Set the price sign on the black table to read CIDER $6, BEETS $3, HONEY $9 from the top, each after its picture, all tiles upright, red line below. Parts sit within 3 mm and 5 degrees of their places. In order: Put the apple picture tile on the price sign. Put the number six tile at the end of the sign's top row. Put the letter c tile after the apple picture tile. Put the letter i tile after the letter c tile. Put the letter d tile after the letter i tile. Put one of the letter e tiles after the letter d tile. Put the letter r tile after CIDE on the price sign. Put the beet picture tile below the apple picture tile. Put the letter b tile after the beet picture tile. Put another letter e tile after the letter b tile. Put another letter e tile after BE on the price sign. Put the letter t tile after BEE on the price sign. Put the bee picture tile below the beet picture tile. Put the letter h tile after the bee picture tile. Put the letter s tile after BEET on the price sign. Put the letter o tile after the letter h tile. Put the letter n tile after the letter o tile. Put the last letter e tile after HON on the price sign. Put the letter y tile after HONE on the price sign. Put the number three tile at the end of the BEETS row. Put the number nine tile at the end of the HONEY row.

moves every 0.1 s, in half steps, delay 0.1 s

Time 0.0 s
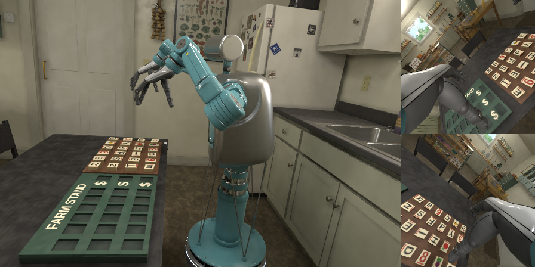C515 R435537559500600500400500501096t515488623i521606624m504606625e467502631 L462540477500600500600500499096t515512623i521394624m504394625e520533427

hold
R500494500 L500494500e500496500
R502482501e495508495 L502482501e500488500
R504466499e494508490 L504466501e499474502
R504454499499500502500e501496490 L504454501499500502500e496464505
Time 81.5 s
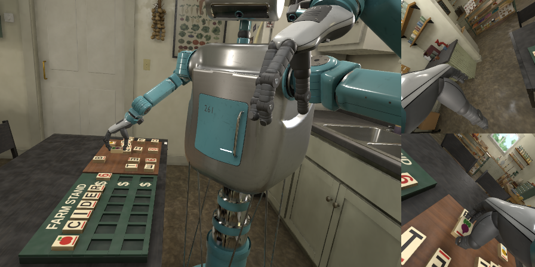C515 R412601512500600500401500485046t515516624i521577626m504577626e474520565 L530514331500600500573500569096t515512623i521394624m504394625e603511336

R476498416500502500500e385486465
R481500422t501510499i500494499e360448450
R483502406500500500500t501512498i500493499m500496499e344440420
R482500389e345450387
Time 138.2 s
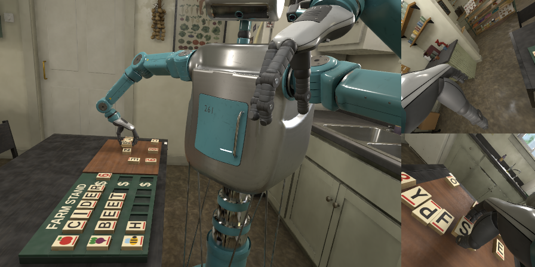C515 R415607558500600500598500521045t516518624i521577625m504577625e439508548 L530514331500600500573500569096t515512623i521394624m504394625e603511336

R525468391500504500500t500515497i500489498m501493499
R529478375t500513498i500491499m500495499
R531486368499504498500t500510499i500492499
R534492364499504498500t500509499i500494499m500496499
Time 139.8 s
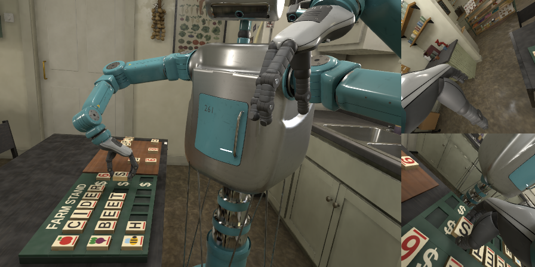C515 R439603451500600500599500511046t515516624i521577625m504577626e417522506 L530514331500600500573500569096t515512623i521394624m504394625e603511336

R507524469
R503524488
R501518498
hold
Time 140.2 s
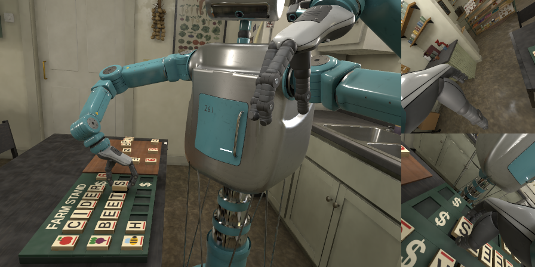C515 R440608447500600500599500511046t515516624i521576625m504577626e418525501 L530514331500600500573500569096t515512623i521394624m504394625e603511336

hold
hold
R499506502
R501510502500502500500
R502514501
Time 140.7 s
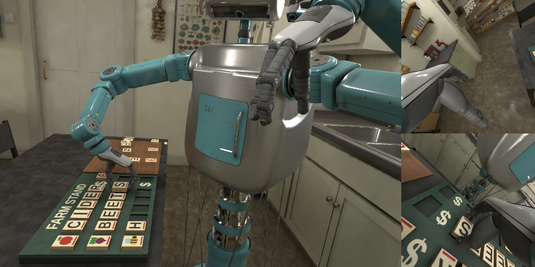C515 R440609447500600500599500511046t515516624i521576625m504577626e418526501 L530514331500600500573500569096t515512623i521394624m504394625e603511336

R500516500t501507499i500496499m500498499
R500512500t500502500i500499500m500499500
R500506500t500499500i500501500m500501500
Rt500499500i500501500m500501500
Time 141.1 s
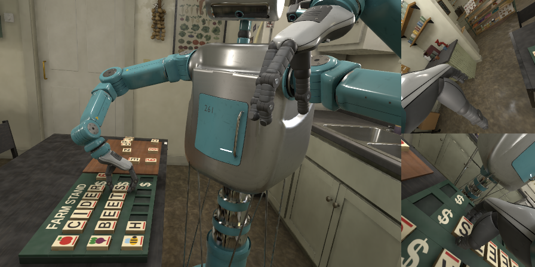C515 R440611447500600500599500510048t515515624i521577625m504578626e418527501 L530514331500600500573500569096t515512623i521394624m504394625e603511336

R500498500t500498500i500502500m500502500
R500490500t500498500i500502500m500503500
R499482502t500495500i500505500m500506500
R499474516500496500500i500505500
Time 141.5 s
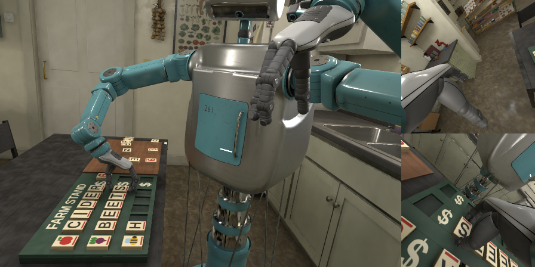C515 R440609447500600500599500510054t515512624i521581625m504582626e418526501 L530514331500600500573500569096t515512623i521394624m504394625e603511336

R500470535500490500500
R502470565500480500500
R501474592502474501500
R501480613502468501500
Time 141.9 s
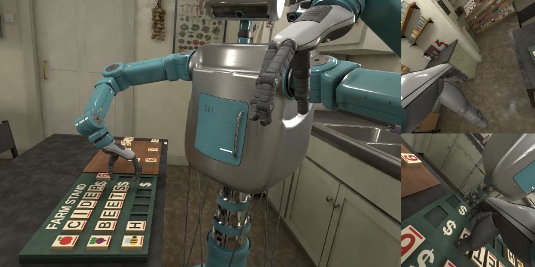C515 R440603460500600500597500523060t515509624i521584625m504585626e419521512 L530514331500600500573500569096t515512623i521394624m504394625e603511336

R502486623500464500500
R501492627500464500500
R503498630502464499500
R503500630502462499500
